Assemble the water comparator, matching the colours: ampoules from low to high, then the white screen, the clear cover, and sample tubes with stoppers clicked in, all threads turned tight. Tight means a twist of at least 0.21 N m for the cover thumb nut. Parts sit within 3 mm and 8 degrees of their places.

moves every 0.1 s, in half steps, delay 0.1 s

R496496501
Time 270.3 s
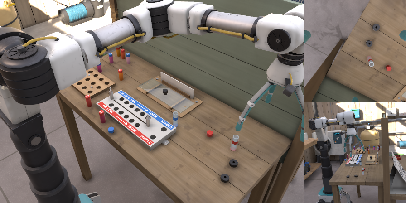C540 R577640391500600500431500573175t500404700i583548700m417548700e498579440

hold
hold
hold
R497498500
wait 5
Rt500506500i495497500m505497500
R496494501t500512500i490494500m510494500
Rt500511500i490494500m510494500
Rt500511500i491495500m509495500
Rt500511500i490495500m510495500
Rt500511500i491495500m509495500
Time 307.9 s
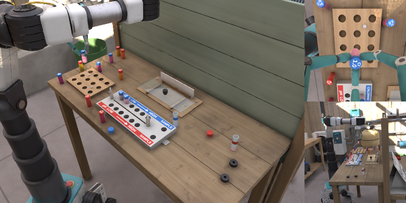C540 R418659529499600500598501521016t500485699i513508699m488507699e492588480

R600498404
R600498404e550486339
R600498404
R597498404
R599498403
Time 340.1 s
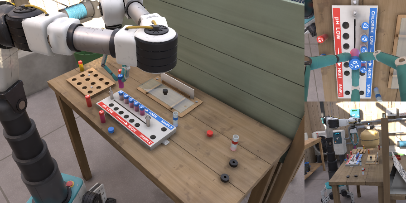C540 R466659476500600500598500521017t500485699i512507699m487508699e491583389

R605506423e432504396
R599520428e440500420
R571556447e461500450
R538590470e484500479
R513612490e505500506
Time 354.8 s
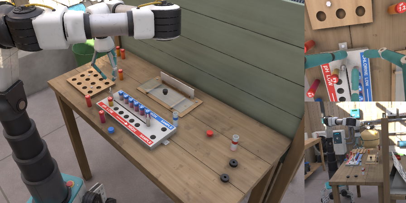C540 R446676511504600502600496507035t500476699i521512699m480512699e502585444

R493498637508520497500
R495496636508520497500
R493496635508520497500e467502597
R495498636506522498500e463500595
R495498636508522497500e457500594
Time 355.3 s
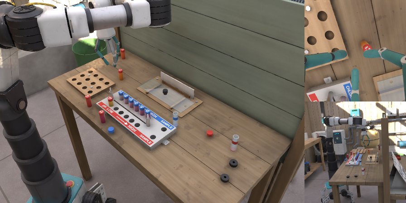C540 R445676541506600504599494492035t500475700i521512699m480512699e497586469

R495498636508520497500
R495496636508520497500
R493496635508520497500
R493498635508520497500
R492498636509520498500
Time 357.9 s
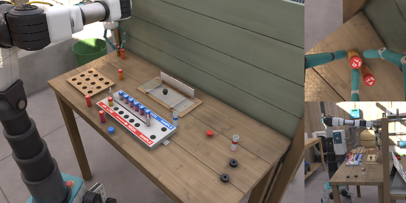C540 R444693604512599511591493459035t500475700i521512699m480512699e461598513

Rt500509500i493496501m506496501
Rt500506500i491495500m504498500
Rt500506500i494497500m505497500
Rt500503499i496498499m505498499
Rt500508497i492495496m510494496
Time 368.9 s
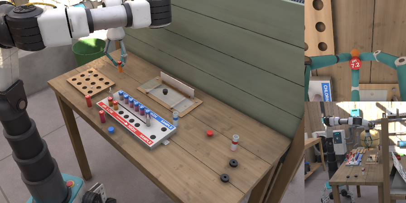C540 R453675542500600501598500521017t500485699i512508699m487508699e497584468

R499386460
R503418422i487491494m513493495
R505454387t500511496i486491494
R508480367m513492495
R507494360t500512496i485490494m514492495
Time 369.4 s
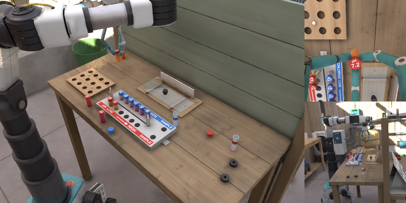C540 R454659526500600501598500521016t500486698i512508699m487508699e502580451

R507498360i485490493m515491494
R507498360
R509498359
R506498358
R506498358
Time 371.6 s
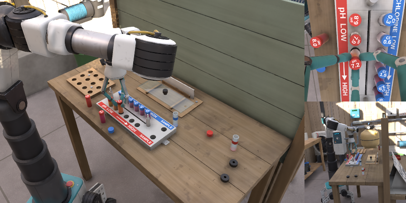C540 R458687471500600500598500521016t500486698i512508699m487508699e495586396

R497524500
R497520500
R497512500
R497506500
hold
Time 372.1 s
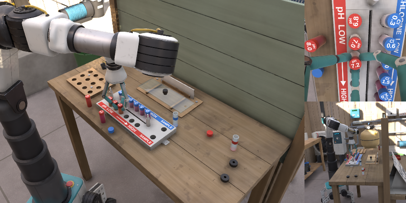C540 R458691472500600500598500521016t500486698i512508699m487508699e496586399

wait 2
R497496500t500509497i488492495m511493496
Rt500503499i496497499m504498499
R497494500t500499500i501500500m499500500
R497490500t500499500i501501500m499501500
R497474500t500498500i501501500m499501500
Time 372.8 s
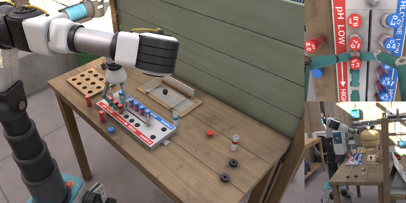C540 R458692472500600500598500521019t500484699i513508699m486508699e496586398

R496454501t500498500i502501500m498501500
R494426512t500495500i505503500m495503500
R496410531t500494500i506503500
R494428568500500497500m496502500
R492458600502500496500t500498501
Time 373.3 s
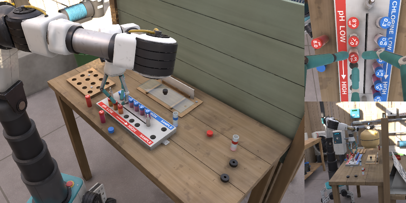C540 R458679475500600501598500521032t500477699i519512699m480512699e496585399

R489486625502500496500t500499501i501500500
R491496634504500495500e534492648
R488498634e523488644
R489496633505500496500e511484638
R488498631505500496500
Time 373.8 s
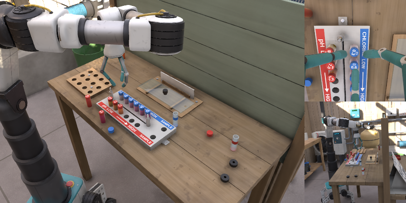C540 R457676501503600502598497521035t500476700i521512699m479512699e503583432

R489498633506500495500
R489498633
R488498631505500496500
R490498630505500496500e475496611
R491496631506500495500e472494603
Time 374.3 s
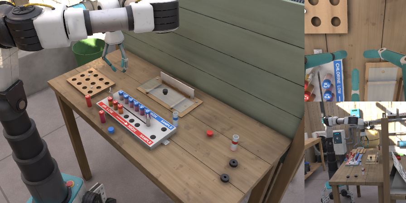C540 R455676527505600504598494521035t500476700i521512699m479512699e501582454

R489496633506500495500e466496603
R489496633506500495500e462500598
R488498631
R489496633505500496500
R488496631505500496500
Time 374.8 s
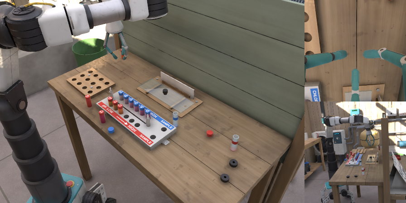C540 R454676556508599507597491521035t500476700i521512699m479512699e493582478

R490498630506500495500
R491498631506500495500
R490502627506500495500
R490518607
R491538580505500496500
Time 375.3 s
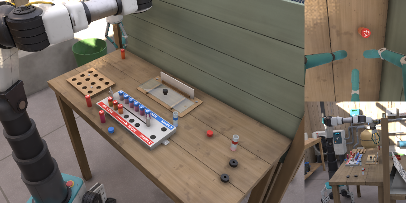C540 R453676584510599509597488520035t500476700i521512699m479512699e480584498

R494546545
R498540520
R500524503
hold
hold
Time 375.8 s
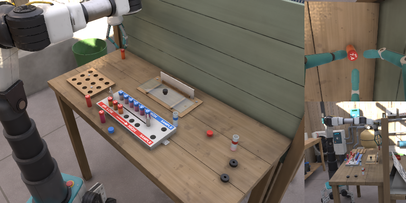C540 R452685595512599510597486520035t500476700i521512699m479512699e472590506

hold
R496508498
R495518496
R495532496
R495538496
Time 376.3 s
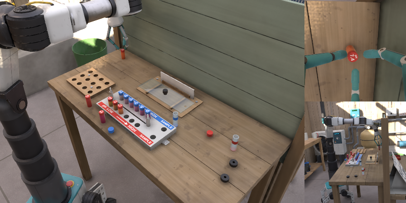C540 R452686595512599511597486520035t500476700i521512699m479512699e472591506

R496534498
R496524498
R496514498500500500500
hold
hold
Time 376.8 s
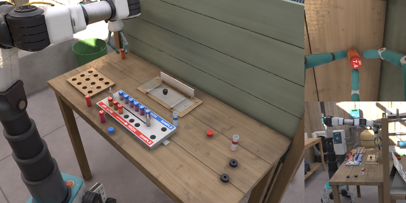C540 R452693595512599511597486520035t500476700i521512699m479512699e470594507

Rt500503500i498499500m502499500
R499496498t500505500i493496500m506496500
Rt500505500i492495500m509495500
Rt500505500i496498500m504498500
Rt500505500i497498500m503498500
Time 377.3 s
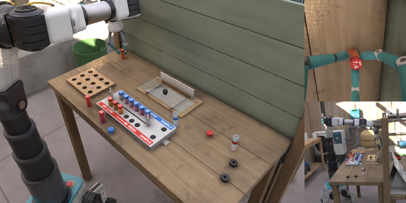C540 R452693595512599511597486520021t500482700i514508700m486508699e471594507

Rt500504498i495497498m504497498
Rt500508496i488493495m511493495
Rt500512495i483490493m517490493
R497494500m516492494
R496474498
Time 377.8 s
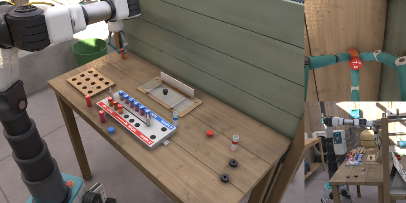C540 R452693595512599511597486520017t500484698i512507699m487507698e471594507

R496448498
R496412498
R496384498e512438493
R497364500
R498362491
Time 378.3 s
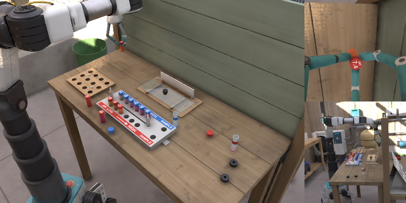C540 R451678595512599511597486520016t500484698i512507699m488507698e472588505

R502386460498500501500
R505418422
R510454389497500502500
R512478369
R511492362495500504500
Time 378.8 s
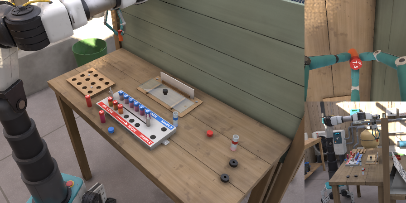C540 R453659579511599511597487520016t500484698i512507699m488507698e484576492

R512498359
R511498357495500504500
R509498359
R510496360495500504500e547502385
R510498360e540504382
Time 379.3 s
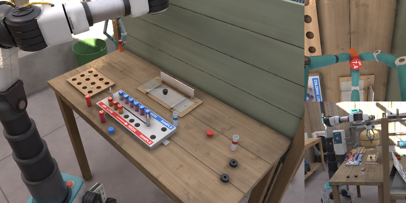C540 R456659549509599509597489521016t500484698i512507699m488507698e497576468

R510498360e535506376
R510498360494500502500e528510374
R510498360
R510498360495500504500
R510496360
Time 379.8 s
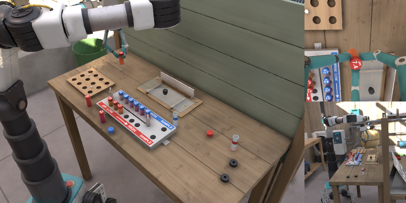C540 R459659522507599507597491521016t500484698i512507699m488507698e502577447

R510496360497500502500
R510498360497500502500
R510498360494500502500
R510498360
R509498361495500504500
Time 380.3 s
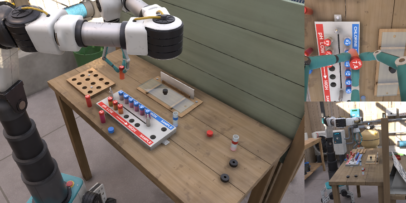C540 R462659489505600505598494521016t500484698i512507699m488507698e499584408

R510502363e418538320
R509512369497502502500e403540327
R506550404e419530373
R501590443t500510497i484490493e449512428
R500614477e482500476
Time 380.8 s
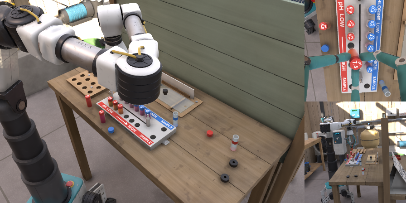C540 R464664466504600504598496520016t500484698i512507699m488507698e485590380

R501614494e501496502
R499590498e507498512
R497562500e507496509
R496532501500500500500e503500500
hold
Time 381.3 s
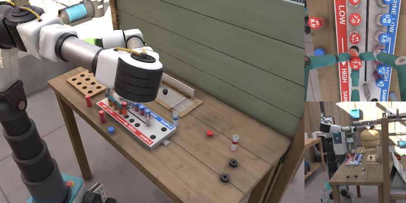C540 R464684464504600503598496520016t500484698i512507699m488507698e485590379

R498502501
R498498501
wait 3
R496498501504500495500
R496498501505500491500
R494498499507500489500
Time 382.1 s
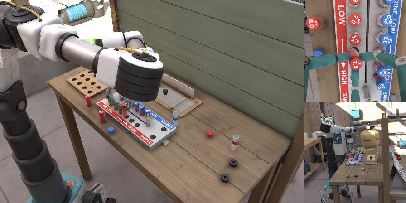C540 R464685464504600503598495520016t500484698i512507699m488507698e485590380

R496498501507500489500
hold
hold
hold
hold
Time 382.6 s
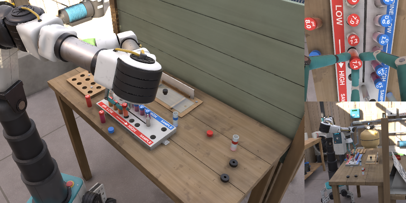C540 R464685465510599508597488520016t500484698i512507699m488507698e484590378

R497506500
R497516500
R499524498
R499526498
R497526500
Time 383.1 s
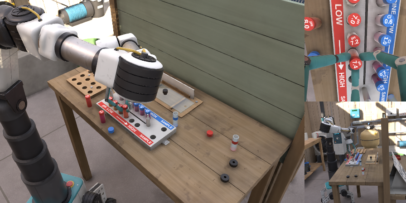C540 R464689465510599508597488520016t500484698i512507699m488507698e485590380

R496522501
R496514501
R498506501
hold
hold
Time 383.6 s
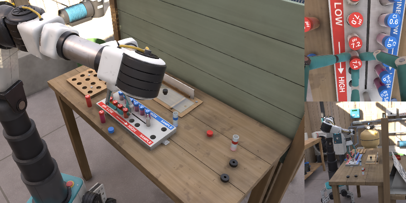C540 R464692465510599508597488520016t500484698i512507699m488507698e486589381

hold
hold
hold
R497498502
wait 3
Rt500507498i488492495m512494496
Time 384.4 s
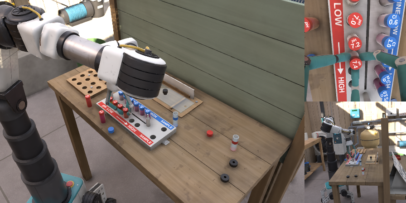C540 R464692465510599507597488520016t500484698i512507699m488507698e487589382

R497496500t500502500i496497499m504498499
Rt500499500i500501500m499500500
R497492500i501501500m499501500
R498476501498500504500t500499500i501501500m499501500e485508481
R500454503495500509500t500498500i502501500m498501500
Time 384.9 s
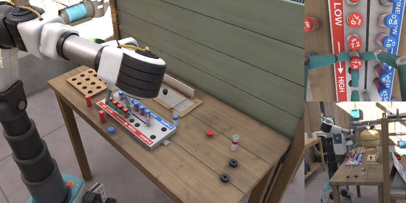C540 R464691465510599507597489520020t500482699i514508699m486508699e486589381

R496420508493500513500t500495500i505503500m495503500
R490396513492500516500t500495500i506503500m495503500
R475384530491498515500m496502500e517498528
R460390549490496510500i502501500e544498572
R440412570489492506500t500499501m499501501
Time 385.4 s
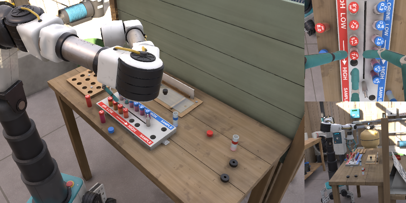C540 R461671469500600502598500521034t500477699i520512699m480511699e488589384

R428436587488488501500
R417464595492486499500
R412482599494484499500
R409494601499486498500
R409496599500486500500
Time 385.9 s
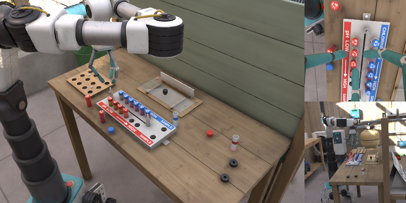C540 R445663488500600496595501530035t500476700i521512699m479512700e502581425

R415500592504488502500e496472658
R425502579504490502500
R448510553507492502500
R468516527508496501500
R486516508
